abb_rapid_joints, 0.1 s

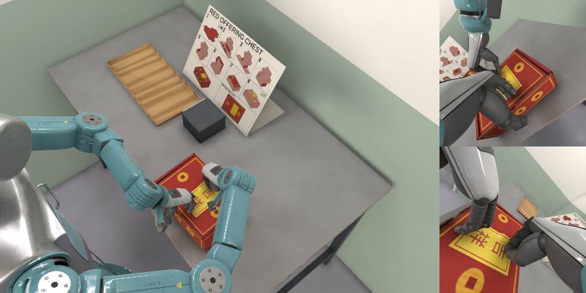R joints 74 33 -75 75 102 -59 -53, 547 -109 99, 1 6 -100, 12 99 6, 0, tips 13 42 121, 22 49 125, 3 48 124. L joints 70 -7 -84 91 32 -100 90, 411 -120 101, -13 -1 -99, -99 -1 13, 55, tips 15 -11 125, 22 -79 125, 4 -83 125. Torso joints 294. Base. Camera 199 -578 1173, 36 44 -83, 77 -64 -1
T_ROB_R: MoveAbsJ [74.4,33.2,-75.1,75.0,101.9,-58.6,-52.9], vmax, fine, tool0;
T_ROB_R: g_MoveTo 0.0;
T_ROB_R: Set_thumb [13.4,42.1,121.5];
T_ROB_R: Set_index [22.2,49.5,125.0];
T_ROB_R: Set_middle [3.4,48.4,124.2];
T_ROB_L: MoveAbsJ [69.8,-7.2,-84.3,91.3,32.1,-100.2,90.4], vmax, fine, tool0;
T_ROB_L: g_MoveTo 54.6;
T_ROB_L: Set_thumb [15.3,-11.3,124.5];
T_ROB_L: Set_index [22.2,-79.3,125.0];
T_ROB_L: Set_middle [3.9,-82.5,125.1];
Set_torso [294.4];
Set_base [0.0,0.0,0.0];

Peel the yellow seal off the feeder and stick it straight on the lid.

T_ROB_R: MoveAbsJ [74.2,33.0,-75.1,74.3,101.9,-58.7,-53.3], vmax, fine, tool0;
T_ROB_R: g_MoveTo 0.5;
T_ROB_R: Set_thumb [13.2,41.7,121.6];
T_ROB_R: Set_index [22.1,49.6,125.1];
T_ROB_R: Set_middle [2.7,50.5,125.9];
T_ROB_L: MoveAbsJ [69.7,-7.3,-84.3,90.7,32.4,-99.9,90.1], vmax, fine, tool0;
T_ROB_L: g_MoveTo 54.8;
T_ROB_L: Set_thumb [15.3,-11.4,124.5];
T_ROB_L: Set_index [21.2,-81.3,125.0];
T_ROB_L: Set_middle [4.0,-81.8,125.4];
Set_base [0.0,0.1,0.0];
